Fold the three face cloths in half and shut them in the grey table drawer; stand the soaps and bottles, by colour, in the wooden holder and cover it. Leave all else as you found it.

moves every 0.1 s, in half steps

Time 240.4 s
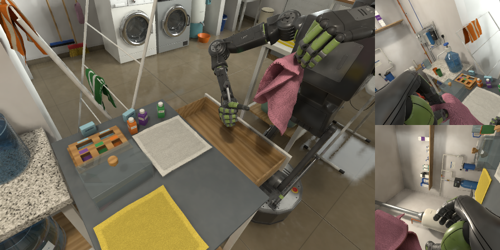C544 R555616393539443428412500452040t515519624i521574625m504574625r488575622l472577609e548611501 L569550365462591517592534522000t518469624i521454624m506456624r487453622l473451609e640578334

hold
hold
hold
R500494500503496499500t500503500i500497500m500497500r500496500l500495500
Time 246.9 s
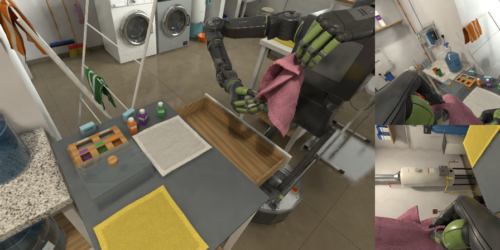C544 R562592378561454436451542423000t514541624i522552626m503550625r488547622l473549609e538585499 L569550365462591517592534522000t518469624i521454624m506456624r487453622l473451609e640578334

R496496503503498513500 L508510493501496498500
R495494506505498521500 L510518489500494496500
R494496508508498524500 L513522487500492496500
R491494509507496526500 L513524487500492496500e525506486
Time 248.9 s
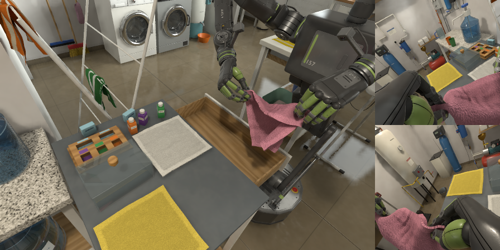C544 R554593384569541440431514430000t514541624i522552626m503550625r488547622l473549609e544539498 L579582353475596511586518547000t517469624i521454624m506456624r487453622l473451609e658594329

R499500502513502524500 L506534496502492496500
R502500501511502519500 L505528498500494496500
R504500502510500516500 L504522497499496497500
R502500501509500513500e513476484 L503518499501496498500
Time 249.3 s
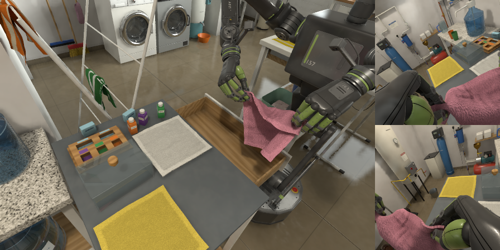C544 R553594384560558445428509431000t514541624i522552626m503550625r488547622l473549609e549530495 L579590352477597510584514552000t517469624i521454624m506456624r487453622l473451609e660597329

R503498499505502512500 L502520501501496498500
R504496497 L502528501500494496500
R503498499501500503500 L504528500
L504514500501498498500
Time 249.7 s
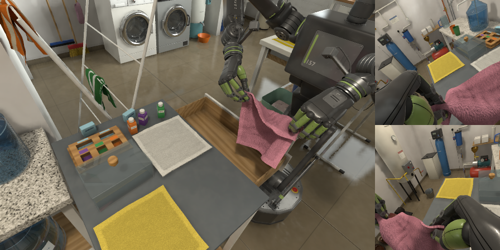C544 R553594384556562446427507432000t514542624i522552626m503550625r488547622l473549609e550528493 L580596352479597510583512555000t517469624i521454624m506456624r487453622l473451609e661600329

L502502501
hold
hold
hold
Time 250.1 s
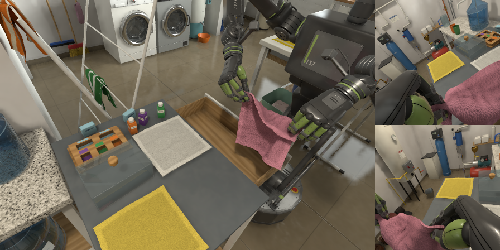C544 R553594384556563446427507432000t514542624i522552626m503550625r488547622l473549609e550527493 L580596352480597510582511555000t517469624i521454624m506456624r487453622l473451609e661600330

hold
hold
hold
hold
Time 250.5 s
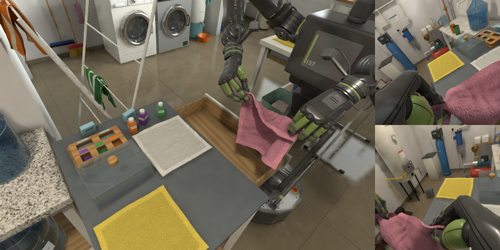C544 R553594384556563446427507432000t514542624i522552626m503550625r488547622l473549609e550527493 L580596352480597510582511555000t517469624i521454624m506456624r487453622l473451609e661600330

hold
hold
hold
hold
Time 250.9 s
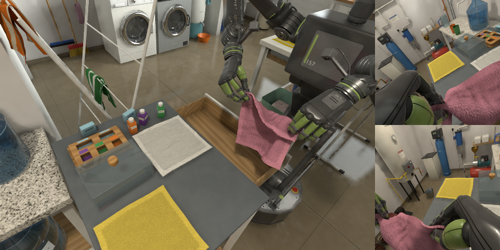C544 R553594384556563446427507432000t514542624i522552626m503550625r488547622l473549609e550527493 L580596352480597510582511555000t517469624i521454624m506456624r487453622l473451609e661600330

hold
hold
hold
hold
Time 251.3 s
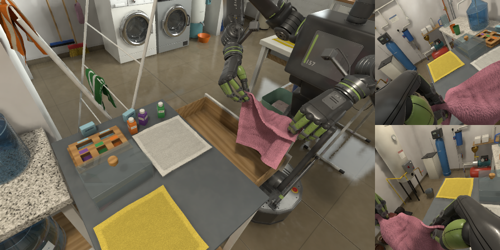C544 R553594384556563446427507432000t514542624i522552626m503550625r488547622l473549609e550527493 L580596352480597510582511555000t517469624i521454624m506456624r487453622l473451609e661600330

hold
hold
hold
hold
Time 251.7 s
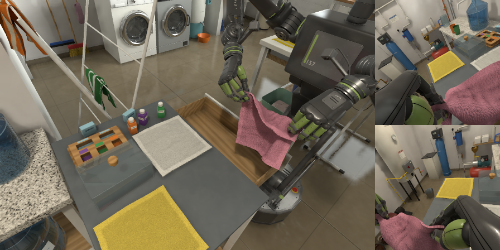C544 R553594384556563446427507432000t514542624i522552626m503550625r488547622l473549609e550527493 L580596352480597510582511555000t517469624i521454624m506456624r487453622l473451609e661600330

hold
hold
hold
hold
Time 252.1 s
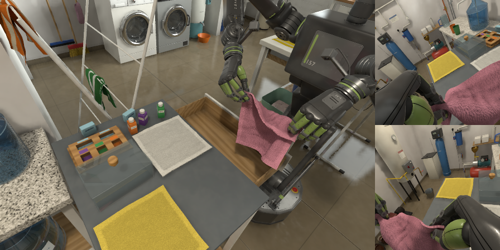C544 R553594384556563446427507432000t514542624i522552626m503550625r488547622l473549609e550527493 L580596352480597510582511555000t517469624i521454624m506456624r487453622l473451609e661600330

R502502501498498504500 L504508502500498500500
R502508501494498508500 L504520502501496498500
R504514502491498513500 L504534502502496496500
R504516502489496517500 L504540502500494496500
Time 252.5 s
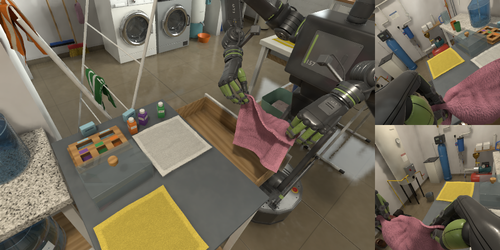C544 R553597384553564444428498431000t514542624i522552626m503550625r488547622l473549609e547532495 L580602352481598511581509558000t517469624i521454624m506456624r487453622l473451609e662603330

R504516502487494518500 L504542502500494496500
R504516502487496518500 L504540502501494494500
R504514502488498519500 L504538502501494494500
R504512502493498519500e485546513 L503534499502494496500
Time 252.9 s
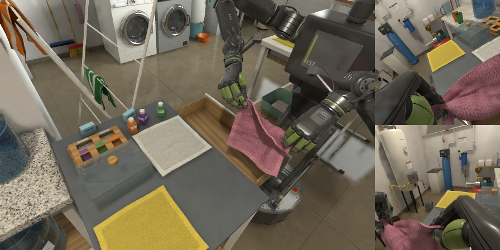C544 R553600384546565440431484429000t513542624i522552626m503550625r488547622l473549609e542544499 L581610352484598510579506561000t517469624i521454624m506456624r487453622l473451609e664607332

R504512502502502514500 L503532499501496498500
R504512500510508512500 L503532499
R505510498514512512500e508468470 L502530501
R505508498516512513500e508470470 L503528499
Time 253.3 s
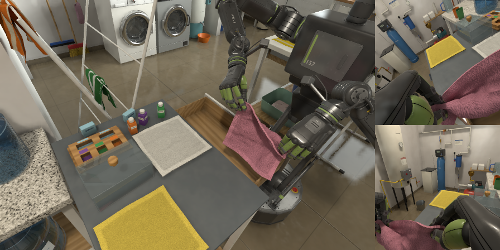C544 R553604384535574443429481432000t513542624i522552626m503550625r488547622l473549609e542543497 L581618352485598510578505562000t517469624i521454624m506456624r487453622l473451609e667610333

R504508500516512513500e508474470 L502526501
R504508500516512513500e507476468 L502524501
R504508500516512513500e506478470 L502522501
R504506500516510513500e506482470 L502520501
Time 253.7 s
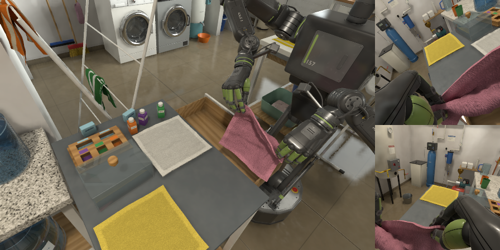C544 R553606384524582448425482436000t514542624i522552626m503550625r488547622l473549609e544538490 L581623352485598510578505562000t517469624i521454624m506456624r487453622l473451609e669613334

R504504500513508509500 L502516501
R504502500510506507500e503494481 L502508501
R502500501504504504500
R501500503
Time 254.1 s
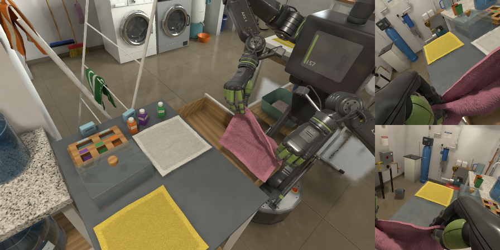C544 R554607383517587454423483438000t514542624i522552626m503550625r488547622l473549609e545536487 L581626352485598510578505562000t517469624i521454624m506456624r487453622l473451609e670614334

L501498503
hold
hold
hold
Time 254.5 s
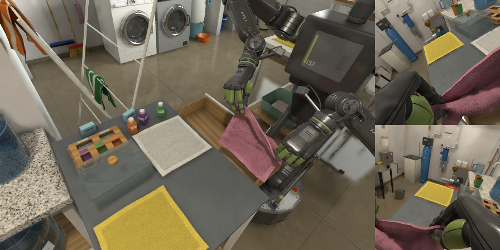C544 R553608384517587454423482438000t514542624i522552626m503550625r488547622l473549609e544536487 L581626352485598510578505562000t517469624i521454624m506456624r487453622l473451609e670614334

hold
hold
R504508500 L503510499
R505522498501500498500e487528491 L504524497
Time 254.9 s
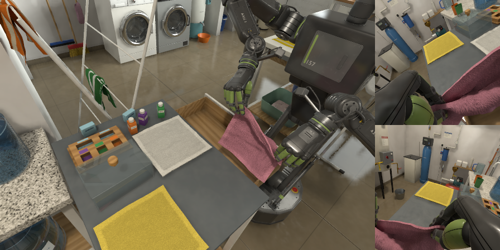C544 R554609383518587454423483438000t514542624i522552626m503550625r488547622l473549609e544537486 L581628352485598510578505562000t517469624i521454624m506456624r487453622l473451609e671614334

R505536494e479546489 L504538496498500499500
R504542493501500498500e478558487 L503546495
R502544492e480554490 L499546493
R499540493501502498500e487544487 L497542492498500499500
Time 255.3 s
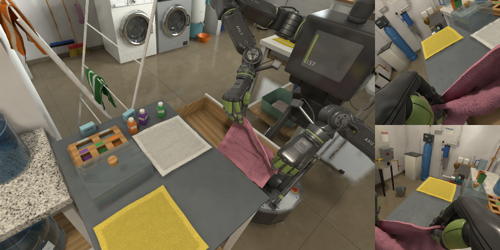C544 R554619381519587455423485438000t514542624i522552626m503550625r488547622l473549609e540548484 L580638350486598510578505562000t517469624i521454624m506456624r487453622l473451609e675617336

R499536493 L497536492
R497530492503500499500 L497530492
R494526490 L494524490498500499500
R488522487503500499500 L491520491499500497500
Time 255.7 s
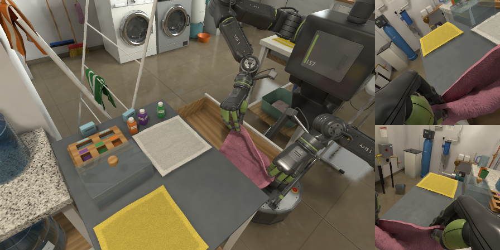C544 R553625380519588456423486438000t514542624i522552626m503550625r488547622l473549609e538553481 L579644348486599509578505562000t517469624i521454624m506456624r487453622l473451609e676620337

R481518484503500499500 L487516489
R473516478503500499500 L483514485
R469514473503500499500 L481512484
R466512470504502500500 L479510483501500498500
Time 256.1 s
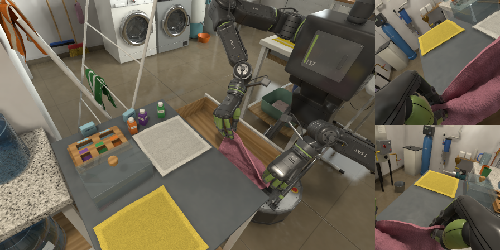C544 R547629375521588458423488438000t514542624i522552626m503550625r488547622l473549609e538555476 L576648345487599509578504562000t517469624i521454624m506456624r487453622l473451609e674620338

R466510470 L480506481499500497500
R465512471502500501500e503512472 L482504482
R466514474503500499500e503514472 L483502485
R470512476503500499500 L483500485
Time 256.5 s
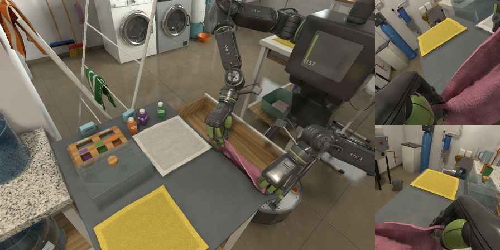C544 R539633367521589460422491438000t514542624i522552626m503550625r488547622l473549609e539557470 L571649341489599509578503562000t517469624i521454624m506456624r487453622l473451609e671620338

R470512476504500502500e504510473 L481498484499498497500
R470512476e504520470 L480498486
R470512476502502501500e503522477 L480498486
R470514476503502499500e504522473 L482498487
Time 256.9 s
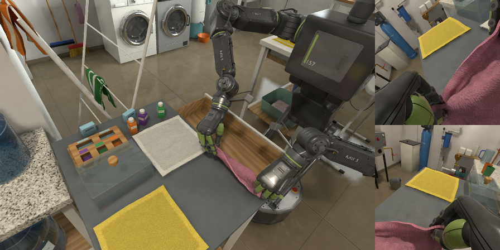C544 R532636362520590462422492438000t514542624i522552626m503550625r488547622l473549609e540560465 L566650337490599508578503563000t517469624i521454624m506456624r487453622l473451609e666618338

R470514476503500499500e507518468 L482498487
R470514476e508520466 L480498486501500498500
R470514476502500501500e507528472 L481498484
R471514477e507532472 L480500486498500499500
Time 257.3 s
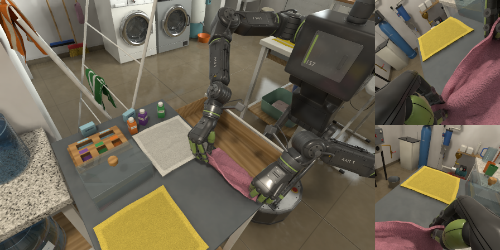C544 R525640356521591464422493438000t514542624i522552626m503550625r488547622l473549609e541564459 L562650334491599509578501563000t517469624i521454624m506456624r487453622l473451609e662617339

R471516477504500502500e511530470 L479498483
R470516479e512528466 L479498483498500499500
R474518480502502501500e512530468 L479498485
R475518479502502501500 L479498485
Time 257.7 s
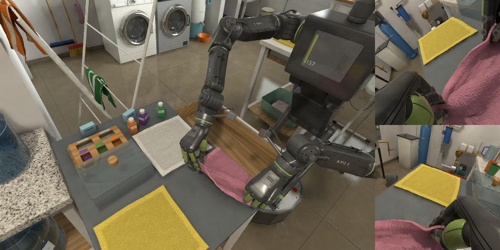C544 R518644351521592466422494438000t514542624i522552626m503550625r488547622l473549609e543570452 L557650330492599508578502562000t517469624i521454624m506456624r487453622l473451609e657615339

R473520478504500502500 L479498483498500499500
R473520478 L479498483
R479516483502500501500 L482498487
R487512491 L488498492
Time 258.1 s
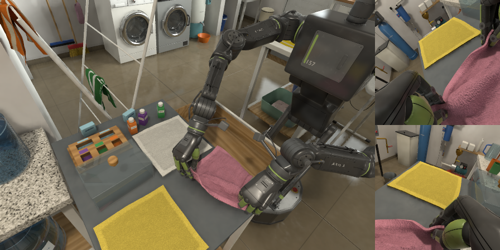C544 R513649346521592468422495438000t514542624i522552626m503550625r488547622l473549609e547579445 L552651326492599507578501562000t517469624i521454624m506456624r487453622l473451609e652613340

R495504497 L495496497
hold
hold
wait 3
R502496505
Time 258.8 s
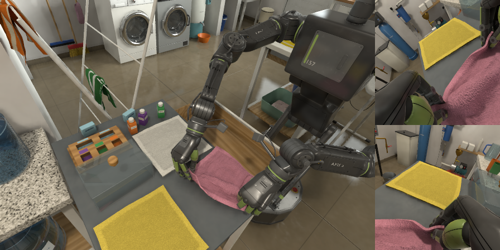C544 R512649346520592468422495438000t514542624i522552626m503550625r488547622l473549609e548581444 L552650326492599507578502562000t517469624i521454624m506456624r487453622l473451609e652613340

hold
hold
hold
hold
L496500498
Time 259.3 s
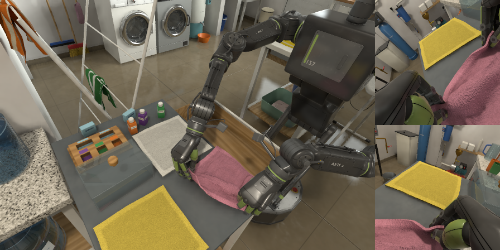C544 R512649346520592468422495438000t514542624i522552626m503550625r488547622l473549609e548581445 L552650326492599507578502562000t517469624i521454624m506456624r487453622l473451609e652613340

L494500495498500499500
L492502494
L493506496498500499500
L497512501498500499500
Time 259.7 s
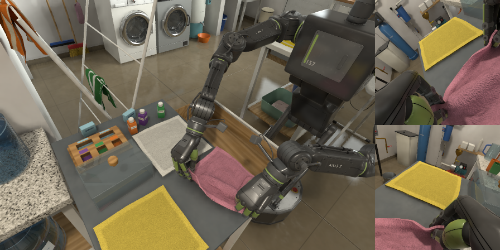C544 R512649346520592468422495438000t514542624i522552626m503550625r488547622l473549609e548581445 L550652324493600506578502562000t517469624i521454624m506456624r487453622l473451609e650612341

L503514504
R504496504 L508512506
L508508506
L505504503
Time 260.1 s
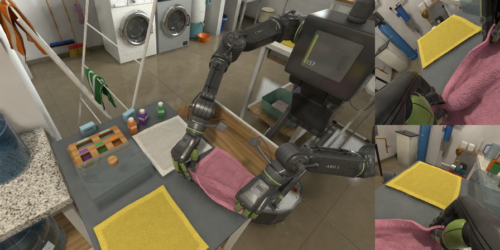C544 R512649346520592468422495438000t514542624i522552626m503550625r488547622l473549609e548581445 L551655325493600506578502562000t517469624i521454624m506456624r487453622l473451609e650614342

L504500502
hold
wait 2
L501500503
L501502503
